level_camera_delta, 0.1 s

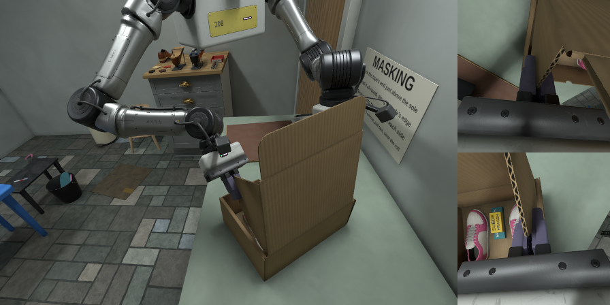R -13 360 329, 38 66 -65, -86 0 -50, 3. L 227 326 443, 7 99 -12, -87 0 -49, 3. Base. Camera 564, -6 60 80, 100 9 0

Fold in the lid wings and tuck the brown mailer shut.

R505511512493511493498 L488509507490489497497 B500500500
